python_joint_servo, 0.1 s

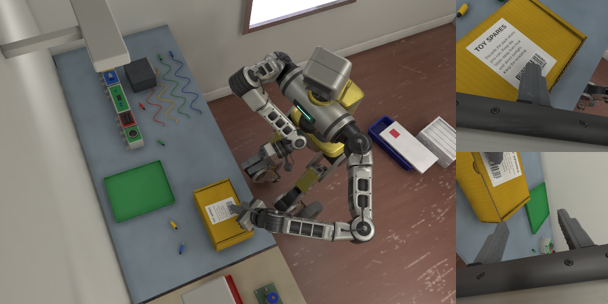R joints 123 -10 -109 119 -114 103 50, 389 31 193, 88 -20 -43, 42 -10 90, 70. L joints 73 52 -78 98 -69 48 -42, 499 101 98, 20 -74 -64, -97 -26 0, 0. Torso joints 336. Base. Camera 921 477 1575, -33 -35 -88, -80 60 6
right.servo_j([2.148, -0.178, -1.897, 2.069, -1.994, 1.793, 0.865])
right.gripper.move(0.070)
left.servo_j([1.278, 0.912, -1.367, 1.718, -1.212, 0.840, -0.735])
left.gripper.move(0.000)
torso.move(0.336)
base.move(0.000, 0.000, 0.000)

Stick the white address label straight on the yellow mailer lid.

right.servo_j([2.148, -0.178, -1.897, 2.068, -1.994, 1.793, 0.864])
left.servo_j([1.315, 0.953, -1.328, 1.713, -1.161, 0.914, -0.752])
